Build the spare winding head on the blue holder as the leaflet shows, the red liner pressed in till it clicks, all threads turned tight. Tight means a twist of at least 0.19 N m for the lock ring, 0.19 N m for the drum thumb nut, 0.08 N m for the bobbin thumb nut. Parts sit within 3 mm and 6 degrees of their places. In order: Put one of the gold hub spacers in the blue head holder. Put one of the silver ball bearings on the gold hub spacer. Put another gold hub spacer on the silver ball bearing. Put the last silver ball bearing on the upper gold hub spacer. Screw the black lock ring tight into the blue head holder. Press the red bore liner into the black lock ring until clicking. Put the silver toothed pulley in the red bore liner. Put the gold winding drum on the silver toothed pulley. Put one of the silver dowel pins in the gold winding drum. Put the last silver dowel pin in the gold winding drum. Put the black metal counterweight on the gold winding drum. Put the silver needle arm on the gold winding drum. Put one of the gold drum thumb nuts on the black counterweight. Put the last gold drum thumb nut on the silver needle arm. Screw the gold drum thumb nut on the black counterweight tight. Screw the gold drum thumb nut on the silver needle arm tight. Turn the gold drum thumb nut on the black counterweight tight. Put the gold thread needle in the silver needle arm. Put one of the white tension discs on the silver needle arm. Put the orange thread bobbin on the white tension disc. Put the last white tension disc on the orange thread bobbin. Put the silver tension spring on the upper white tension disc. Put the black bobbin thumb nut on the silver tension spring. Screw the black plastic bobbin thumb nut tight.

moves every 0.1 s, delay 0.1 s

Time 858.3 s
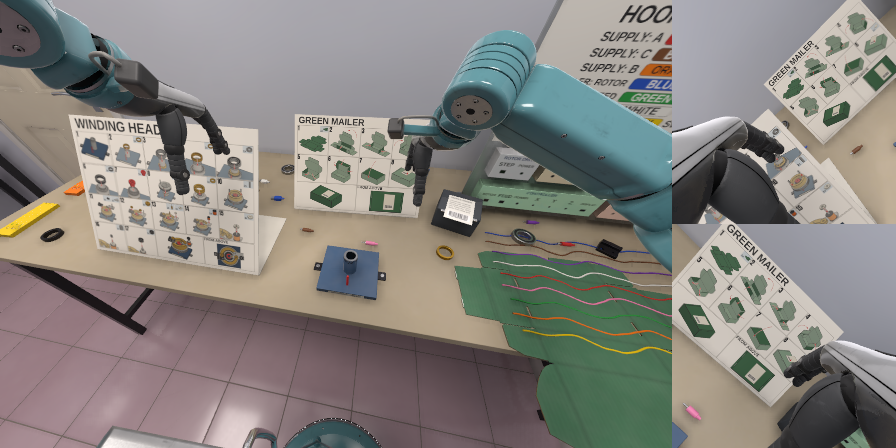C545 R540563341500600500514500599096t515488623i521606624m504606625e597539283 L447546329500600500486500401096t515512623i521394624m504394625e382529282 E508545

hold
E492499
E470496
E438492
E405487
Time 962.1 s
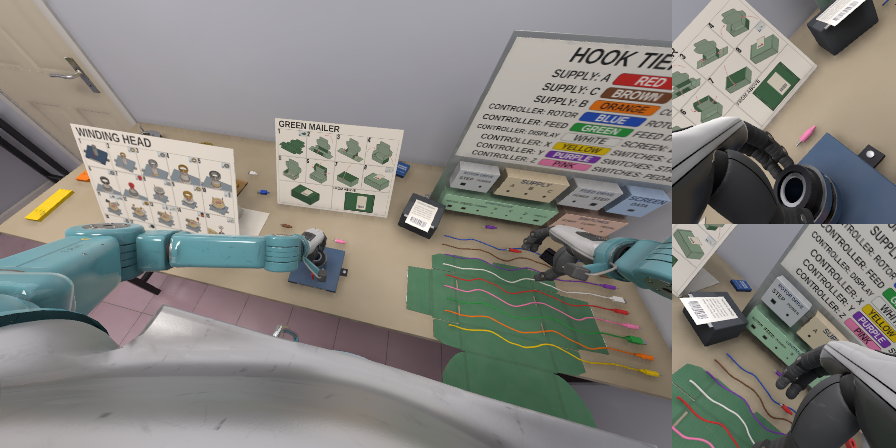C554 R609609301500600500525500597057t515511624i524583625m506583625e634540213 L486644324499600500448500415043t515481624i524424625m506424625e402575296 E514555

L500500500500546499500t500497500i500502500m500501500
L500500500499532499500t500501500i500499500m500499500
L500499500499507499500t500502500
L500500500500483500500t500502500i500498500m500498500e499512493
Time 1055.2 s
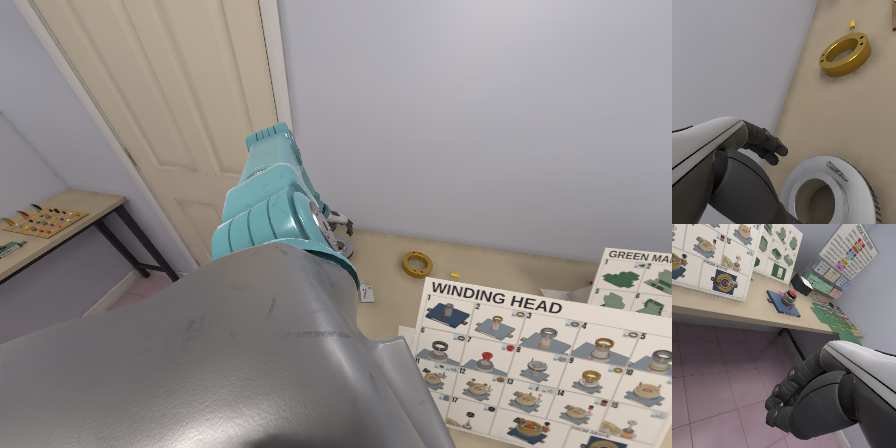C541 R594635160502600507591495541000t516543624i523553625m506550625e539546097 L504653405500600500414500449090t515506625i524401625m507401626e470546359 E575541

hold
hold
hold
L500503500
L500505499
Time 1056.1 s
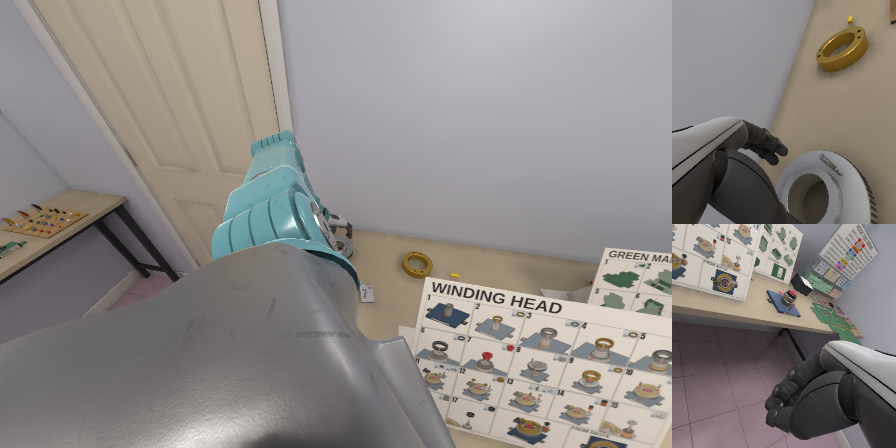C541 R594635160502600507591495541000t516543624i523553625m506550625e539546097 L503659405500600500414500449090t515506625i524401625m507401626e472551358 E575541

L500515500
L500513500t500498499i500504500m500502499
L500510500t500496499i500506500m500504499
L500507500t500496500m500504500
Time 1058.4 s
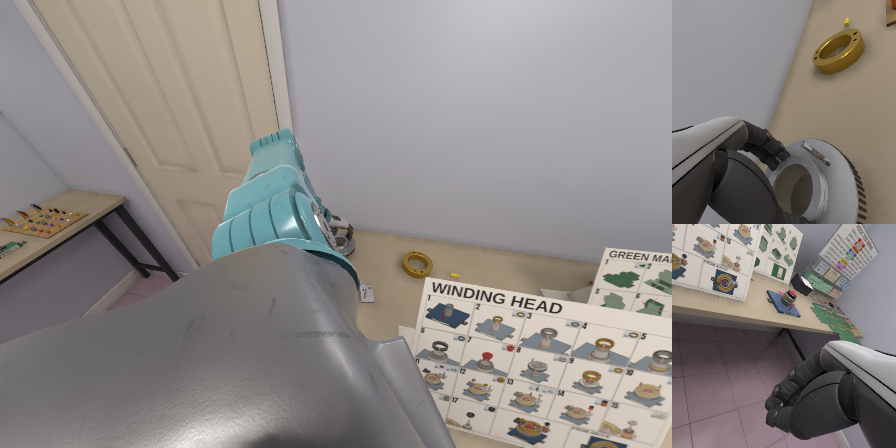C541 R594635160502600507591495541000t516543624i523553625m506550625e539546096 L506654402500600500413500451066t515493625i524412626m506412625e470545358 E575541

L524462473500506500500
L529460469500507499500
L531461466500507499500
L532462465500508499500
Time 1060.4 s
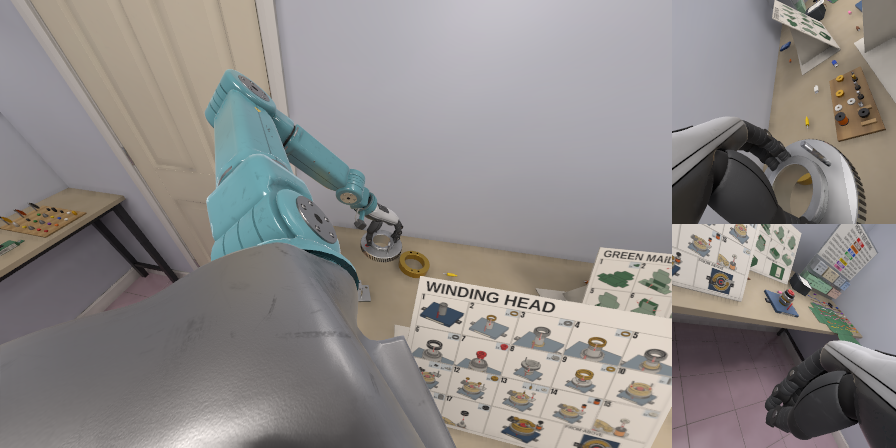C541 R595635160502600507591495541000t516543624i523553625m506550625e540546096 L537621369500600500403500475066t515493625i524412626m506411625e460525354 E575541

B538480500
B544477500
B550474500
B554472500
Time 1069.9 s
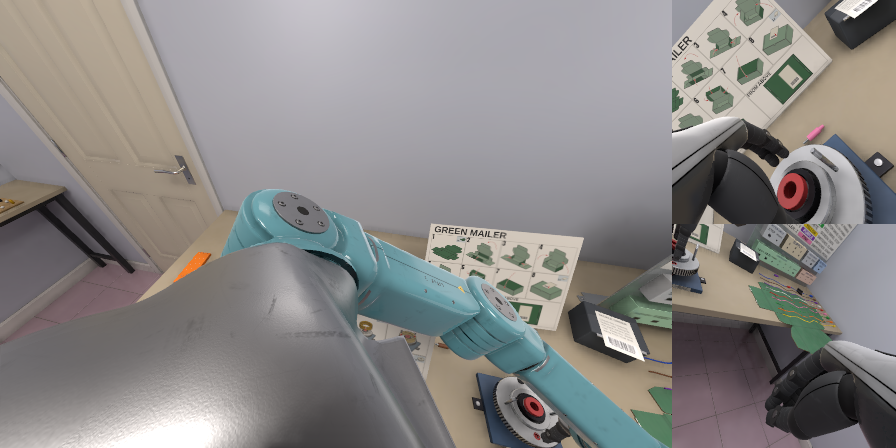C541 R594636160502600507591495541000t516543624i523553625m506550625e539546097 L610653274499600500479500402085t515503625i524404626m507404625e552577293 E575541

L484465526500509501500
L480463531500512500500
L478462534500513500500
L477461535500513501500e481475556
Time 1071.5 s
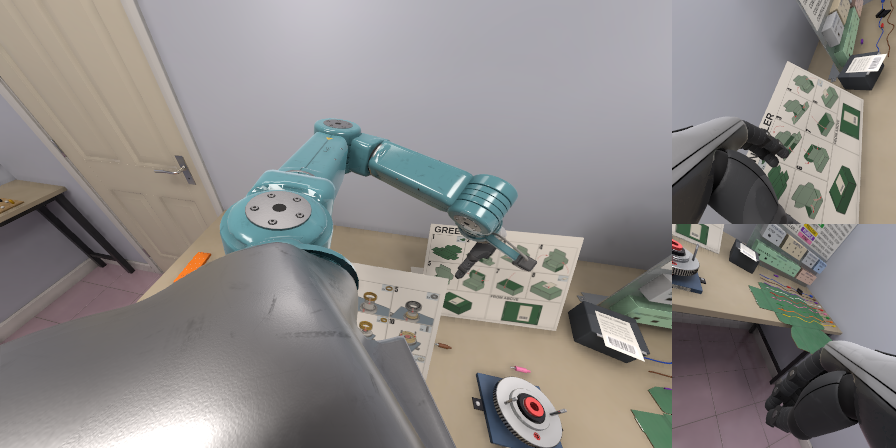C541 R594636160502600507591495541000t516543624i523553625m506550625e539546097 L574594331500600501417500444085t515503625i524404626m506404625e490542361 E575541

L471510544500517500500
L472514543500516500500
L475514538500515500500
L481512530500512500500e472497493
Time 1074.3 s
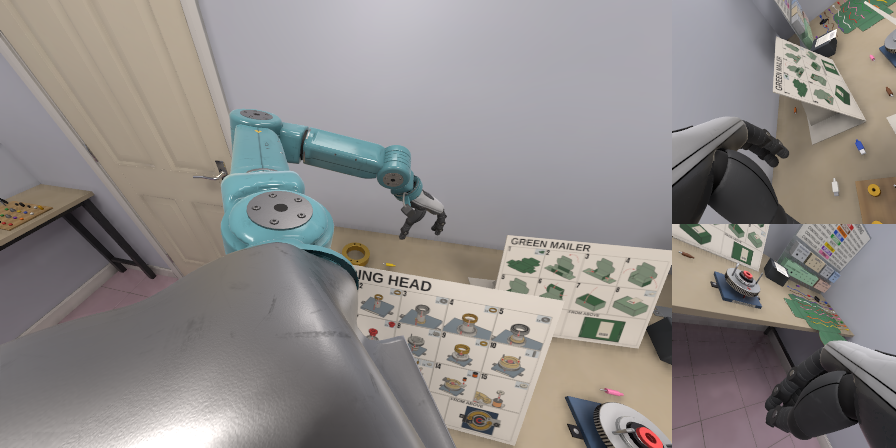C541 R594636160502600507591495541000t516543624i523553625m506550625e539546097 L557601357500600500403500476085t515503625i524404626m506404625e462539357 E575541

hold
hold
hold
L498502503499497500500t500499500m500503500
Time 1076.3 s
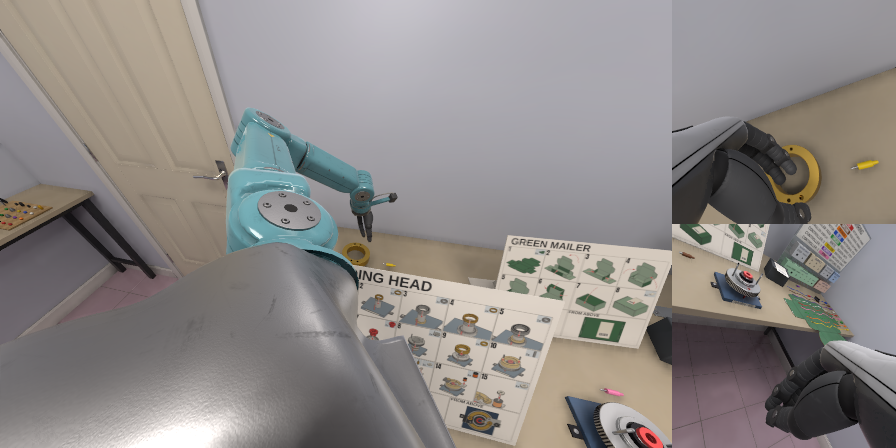C541 R594636160502600507591495541000t516543624i523553625m506550625e539546097 L526636389523592467523462411028t516474624i523431625m506431624e466541358 E575541

L477532521496467505500
L477533521496468505500t500502500
L478533521497469505500
L480530519499471504500
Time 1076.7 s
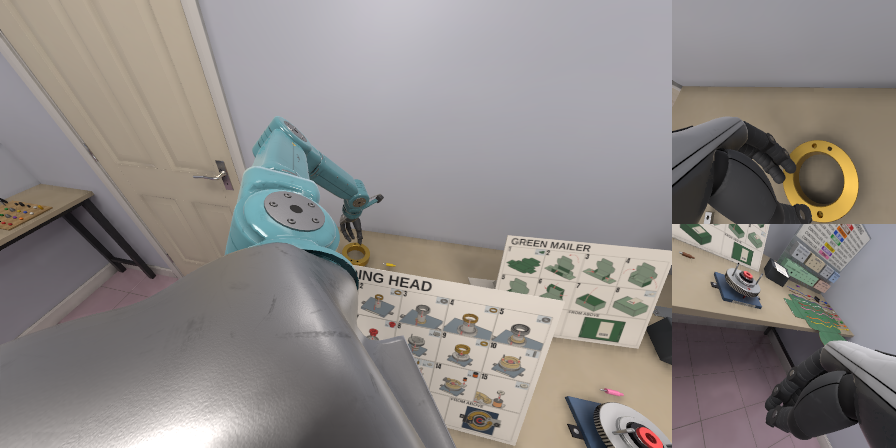C541 R594636160502600507591495541000t516543624i523553625m506550625e539546097 L517650398531591474564460434034t515478624i524429625m506429625e477546360 E575541

L484526516499475504500e528517500
L488519512499482503500e523514499
L493511508500489502500e515510499
L495506503
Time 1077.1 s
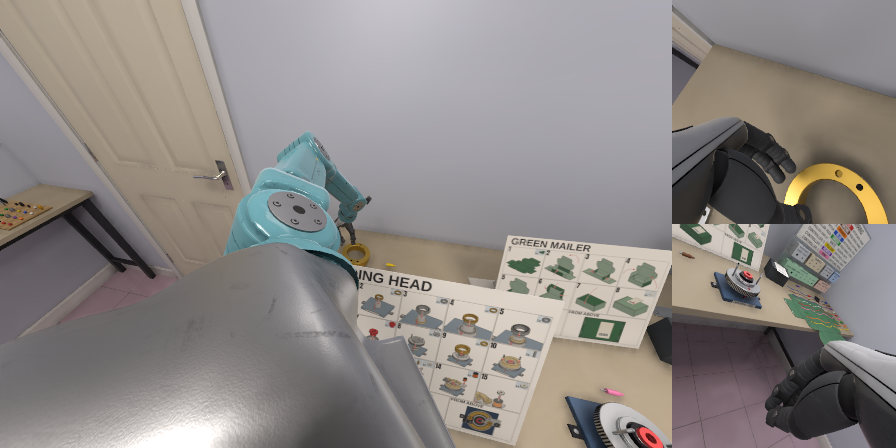C541 R594636160502600507591495541000t516543624i523553625m506550625e539546097 L512659404533592481581462455034t515478624i524429625m506429625e486553360 E575541

L498502501501498501500
hold
L501500500500500500500
hold
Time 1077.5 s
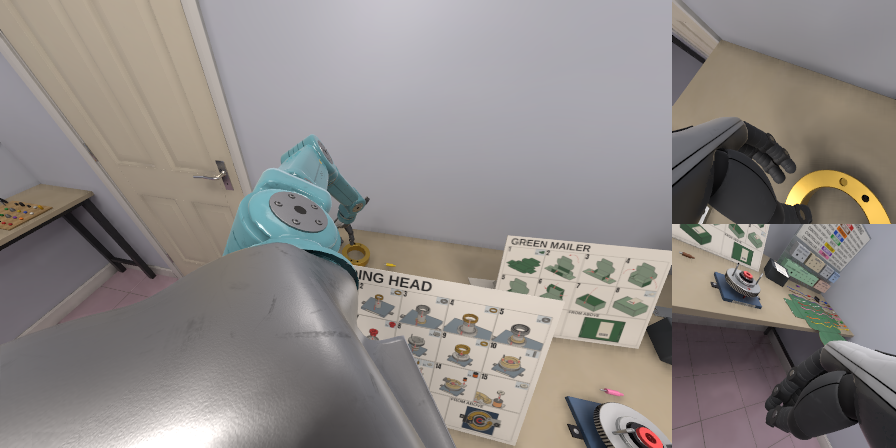C541 R594636160502600507591495541000t516543624i523553625m506550625e539546097 L511659404533593483582463457034t515478624i524429625m506429625e487553360 E575541

hold
L499503500
L499506501
L499509501
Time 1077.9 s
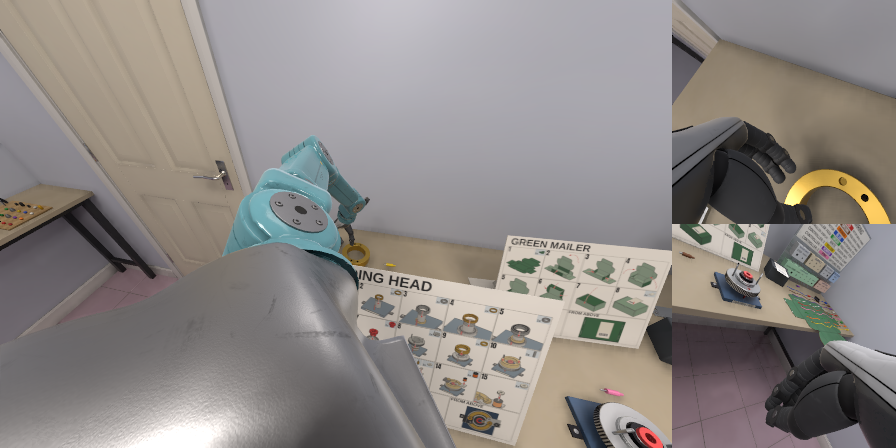C541 R594636160502600507591495541000t516543624i523553625m506550625e539546097 L511661404533593482582463456034t515478624i524429625m506429625e487554359 E575541

L499512501
L498515501
L499515501
L500514500
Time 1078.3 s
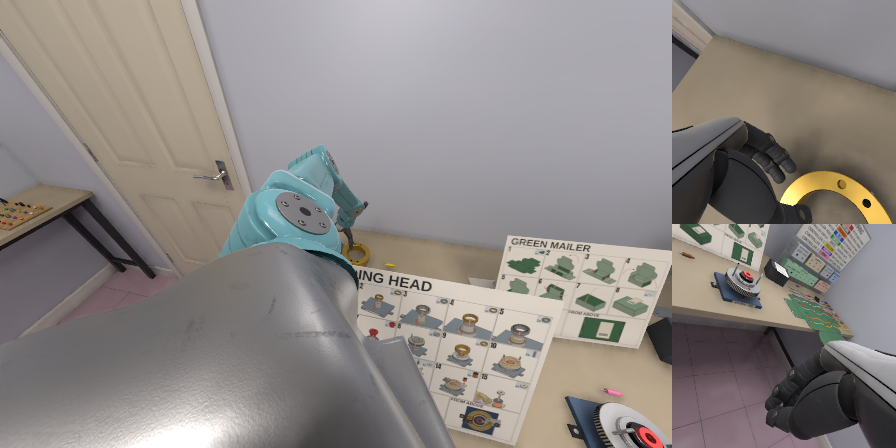C541 R594636160502600507591495541000t516543624i523553625m506550625e539546097 L511666404533593482582462456034t515478624i524429625m506429625e491559358 E575541

L501513500t500497500i500502500m500502500
L500511500t500495500i500505500m500504500
L500507500t500495500m500505500
Li500501500m500501500
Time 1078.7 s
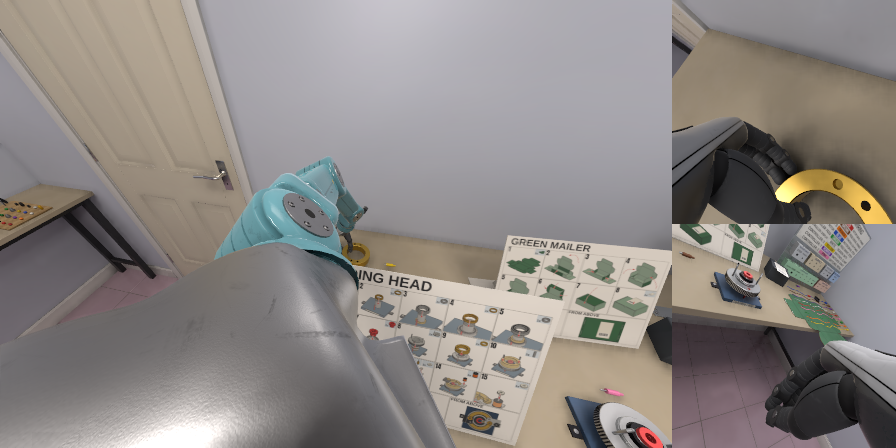C541 R594636160502600507591495541000t516543624i523553625m506550625e539546097 L511671404533593482582462456027t515474624i524432625m506432625e493564356 E575541

L501501500t500491498i499504499m500504499
Lt500498500i500501500m500501500
Lt500494498i500504499m500504499
Lt501489497i500506499m500505499
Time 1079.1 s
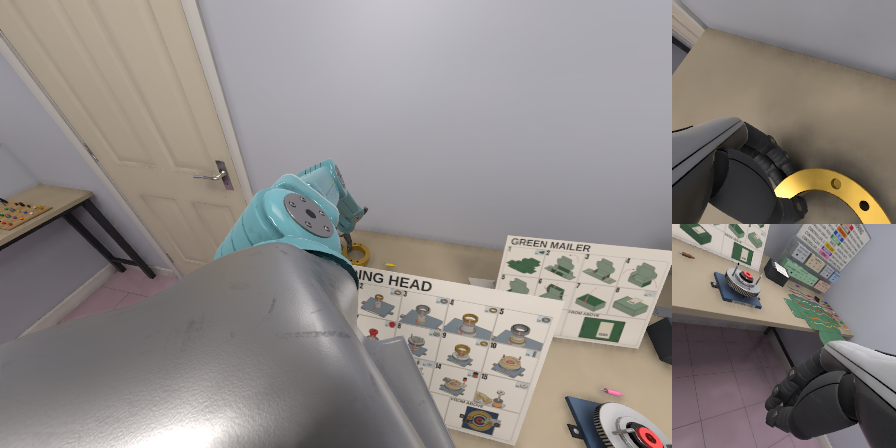C541 R594636160502600507591495541000t516543624i523553625m506550625e539546097 L511671404533593482582462456018t515469623i524436625m506436624e493564356 E575541

Lt502481494i499509498m500509497
Li499508498
Lt502481494i499509498m500509497
hold
Li498510497
Li498509497
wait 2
L500497500
L500494500
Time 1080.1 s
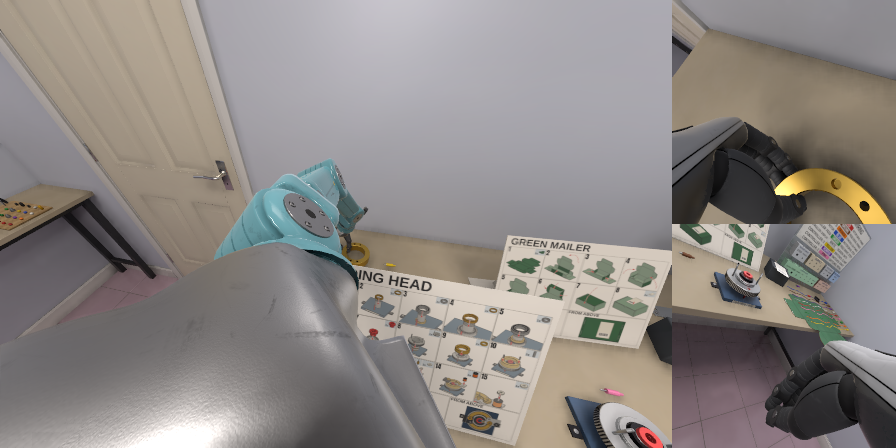C541 R594636160502600507591495541000t516543624i523553625m506550625e539546097 L511671404533593483582463456016t516468624i523437625m506437625e493564356 E575541

L500488500
L500483500
L499478500
L499477500
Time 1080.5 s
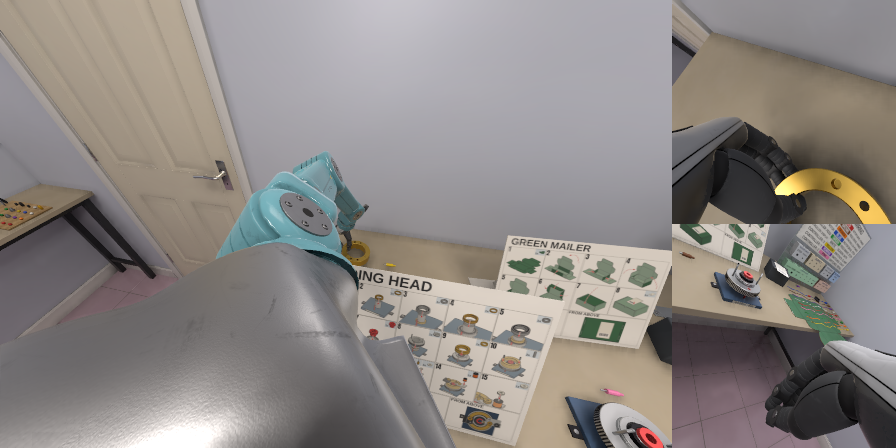C541 R594636160502600507591495541000t516543624i523553625m506550625e539546097 L511666404533593483582463456016t516467624i523437625m506436625e490558358 E575541

L500478500
L500479500
L500482500
L500485499
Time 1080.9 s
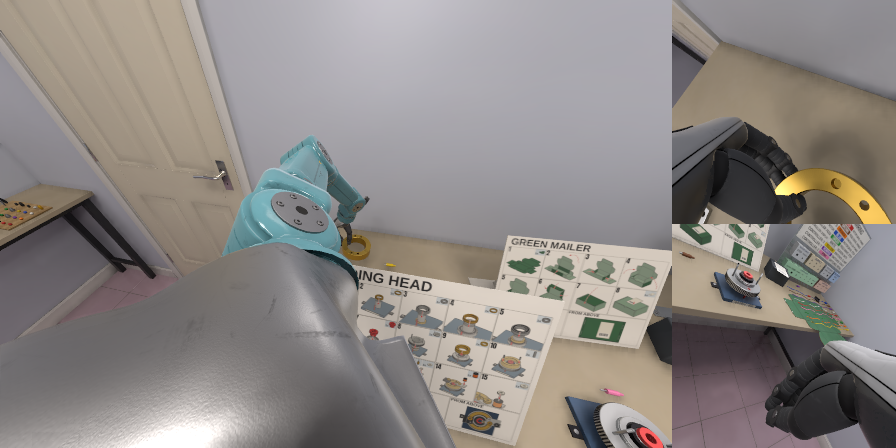C541 R594636160502600507591495541000t516543624i523553625m506550625e539546097 L511657405532593483582463456016t516467624i523437625m506436625e484552360 E575541

L500489499
L500492500
L500495500
hold
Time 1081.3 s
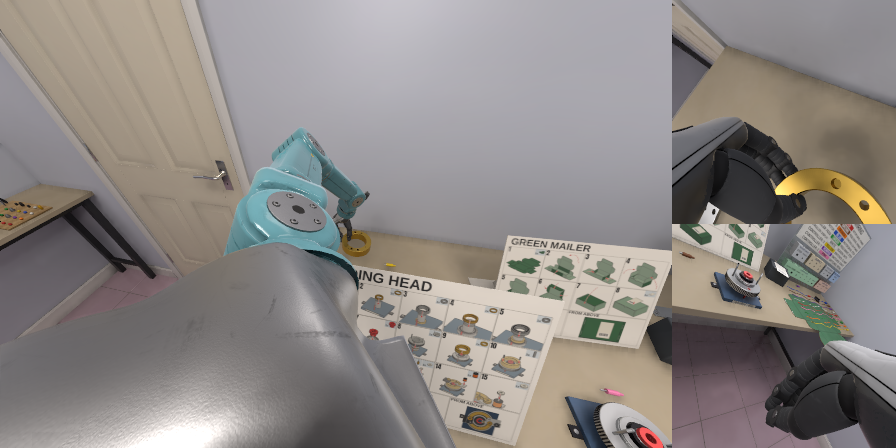C541 R594636160502600507591495541000t516543624i523553625m506550625e539546097 L511654405533593483582463456016t516467624i523437625m506436625e482550360 E575541

hold
L500499500499500499500
hold
hold
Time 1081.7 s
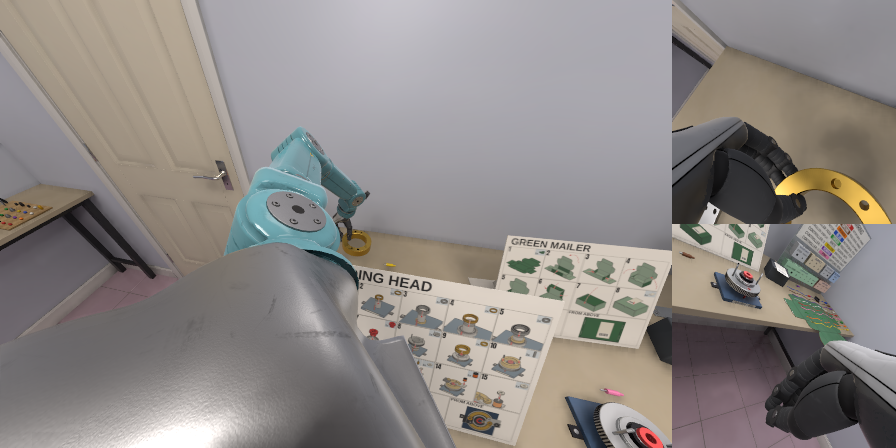C541 R594636160502600507591495541000t516543624i523553625m506550625e539546097 L511653405533593482582463456016t516467624i523437625m506436625e482550360 E575541

hold
B503498500
B512493500
Lm499510496 B524487500
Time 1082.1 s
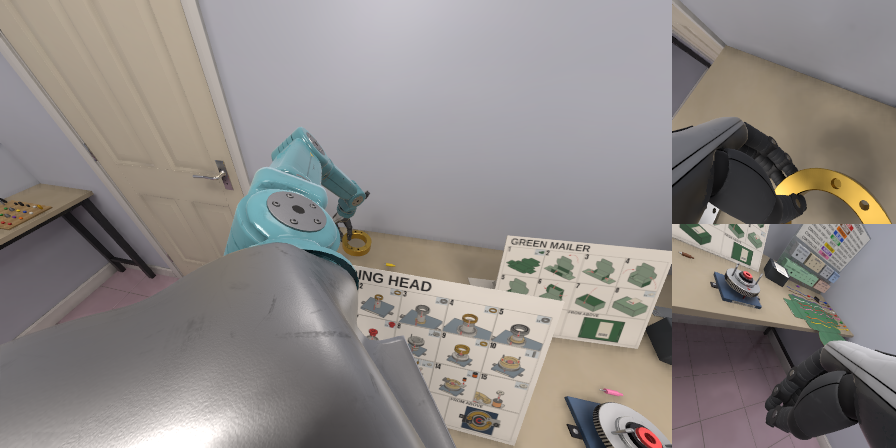C541 R595635159503600507591495541000t516543624i523553625m506550625e540546096 L511654404533593482582462456016t516467624i523437625m506436625e484550359 E575541

B535481500
B544475500
B550472501
B552471501
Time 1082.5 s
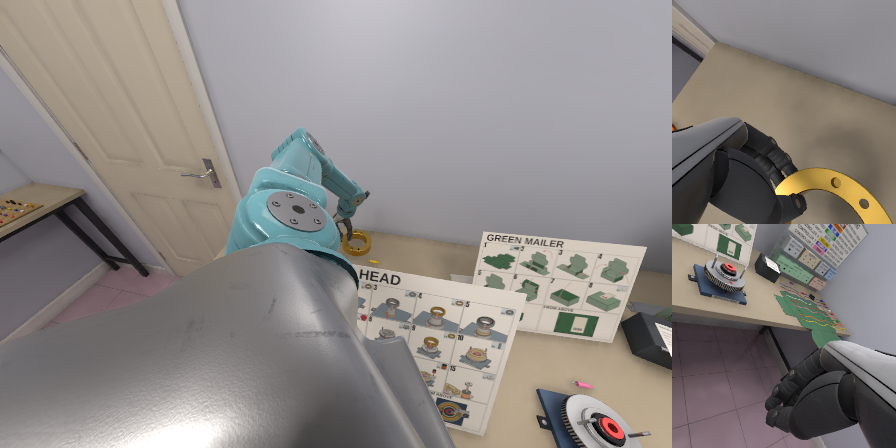C541 R594636160502600507591495541000t516543624i523553625m506550625e539546097 L511654404533593482582462456016t516467624i523437625m506437625e483550360 E575541

B551471500
B548473500
B541477500
B531483500
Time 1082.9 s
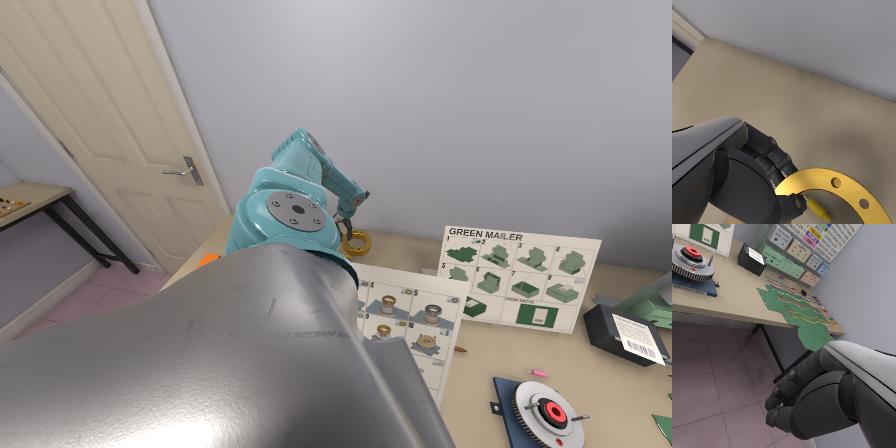C541 R594636160502600507591495541000t516543624i523553625m506550625e538546097 L510653405533593482582463456016t516467624i523437625m506437625e482550360 E575541

B519489500
B508496500
hold
hold
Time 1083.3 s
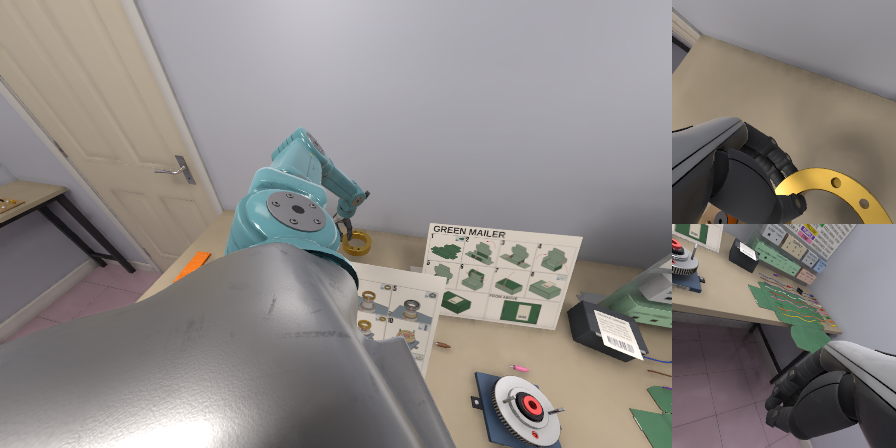C541 R594636160502600507591495541000t516543624i523553625m506550625e539546097 L511653405533593482582463456016t516467624i523437625m506437625e482550360 E575541

hold
hold
hold
Lt501482493
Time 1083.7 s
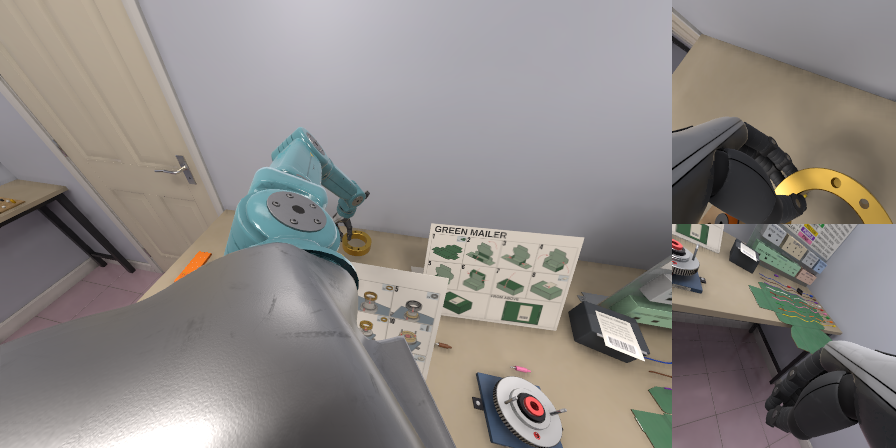C541 R594636160502600507591495541000t516543624i523553625m506550625e539546097 L511653405533593482582463456016t516467624i523437625m506437625e482550360 E575541

hold
hold
L503494498500501499500
L507488496500502499500
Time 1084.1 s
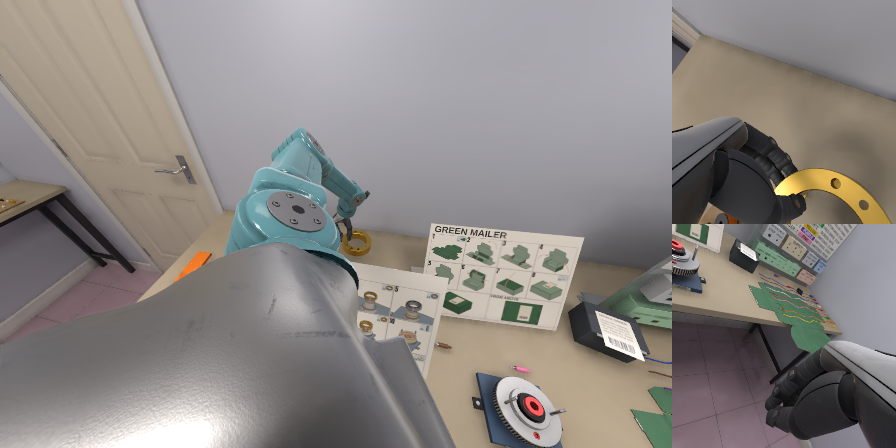C541 R594636160502600507591495541000t516543624i523553625m506550625e539546096 L511653404533593482582463456016t515467624i523437625m506437625e482549360 E575541

L513480492500503499500
L518473488499505500500
L524466485499506500500
L527462484500507499500
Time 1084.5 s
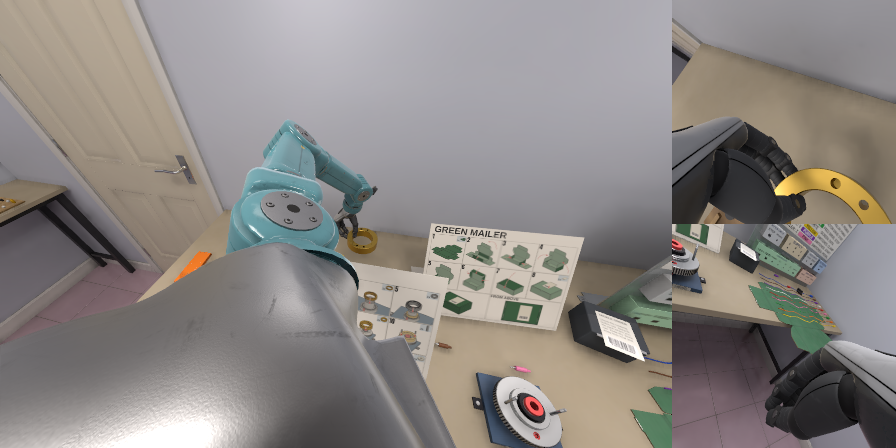C541 R594636160502600507591495541000t516543624i523553625m506550625e539546097 L518643400531593480579463451016t515467623i523437625m506437625e477545360 E575541

L528460483500508499500
L527459482499508499500
L528459482499508499500
L528460482499508499500
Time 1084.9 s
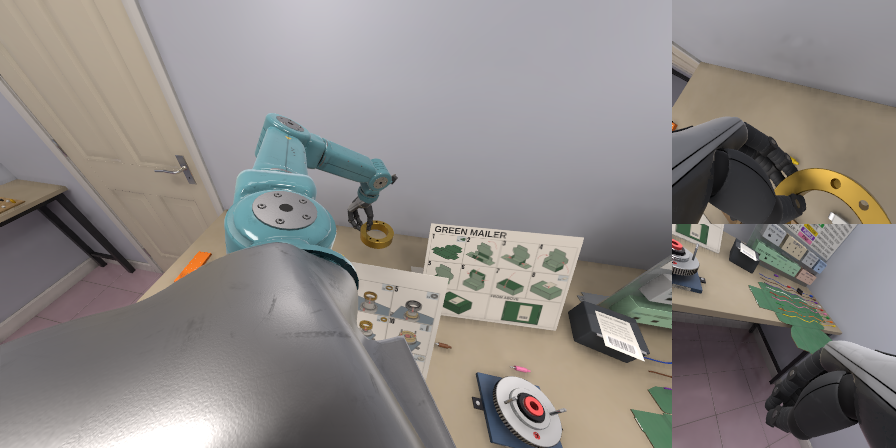C541 R594636160502600507591495541000t516543624i523553625m506550625e539546097 L530626392529593477573463442016t515467623i523437625m506437625e474542360 E575541

L528460482499507499500
L527460481499507499500
L527461480499508499500
L528463480499508499500
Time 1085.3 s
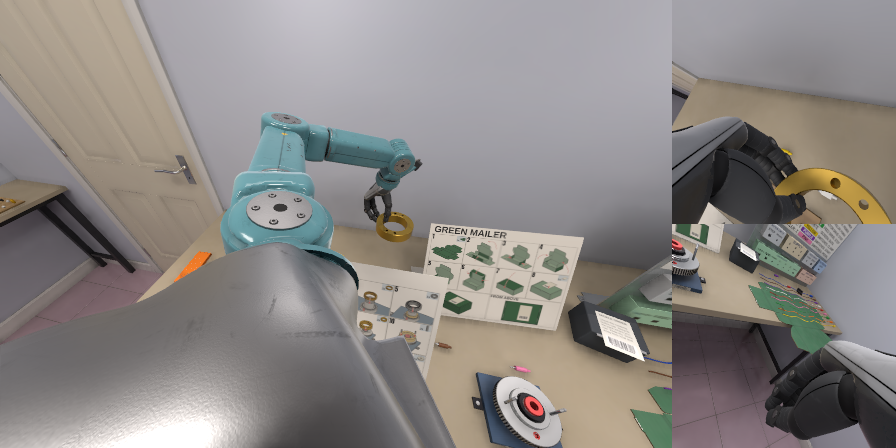C541 R594636160502600507591495541000t516543624i523553625m506550625e539546097 L541610384527593474566463435016t515467623i523437625m506437625e476541360 E575541

L531468478499509500500
L533475475499510500500
L535485472499511499500
L536495470499511499500e530498501
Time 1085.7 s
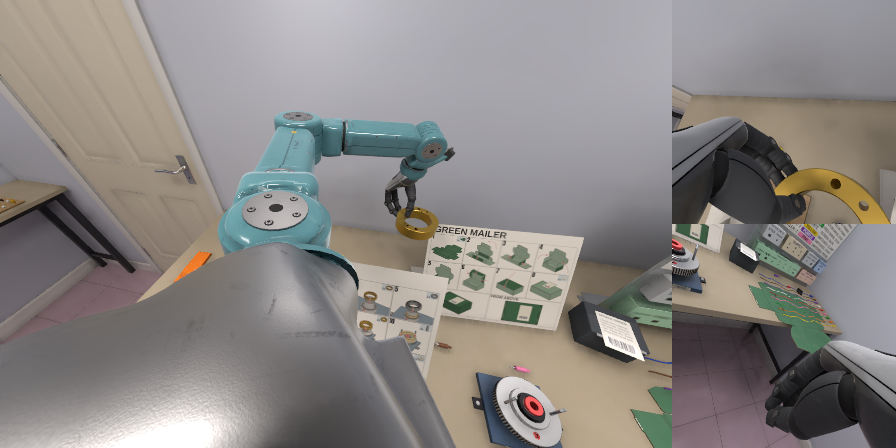C541 R594636160502600507591495541000t516543624i523553625m506550625e539546097 L554599374523593470556463426015t515467623i523437625m506437625e485541361 E575541

L536504468499511500500e533499499
L536510467500511499500e533500498
L534516466499511499500
L532517466499511499500
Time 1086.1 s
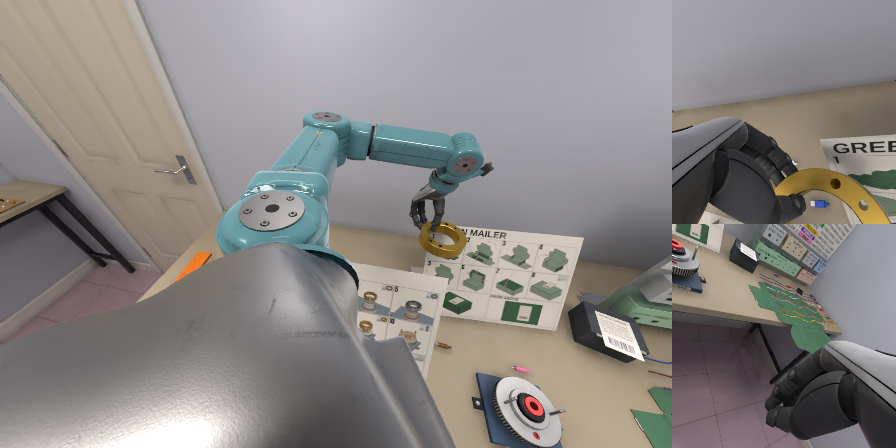C541 R594636160502600507591495541000t516543624i523553625m506550625e539546097 L569603360518593467543463418015t515467623i523437625m506437625e499541360 E575541

L531518465499512499500
L530519464500512499500
L529519463500511500500
L528519462499511500500
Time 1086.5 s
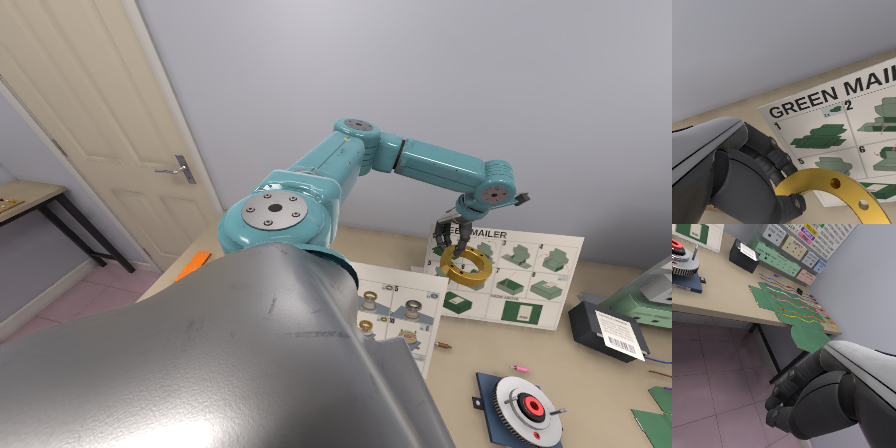C541 R594635160502600507591495541000t516543624i523553625m506550625e539546097 L582612344511593465529463412015t515467623i523437625m506437625e514544356 E575541

L528518462499511499500
L526518461499511499500e532508483
L525518460500511499500e533508480
L525517460500511499500e532509478
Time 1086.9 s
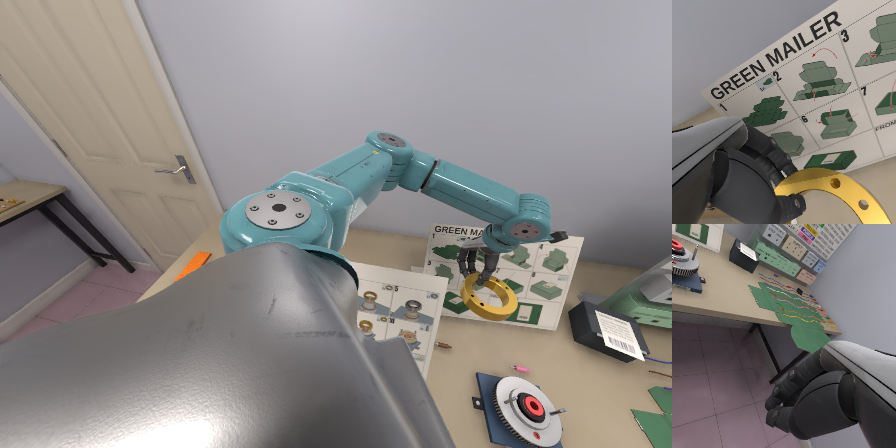C541 R594636160502600507591495541000t516543624i523553625m506550625e539546097 L593620328506593463514463408016t515467623i523437625m506437625e528548348 E575541

L524518459499511499500e531512476
L522518459499511500500e530512474
L522518458499511499500e529511472
L521517458499511499500
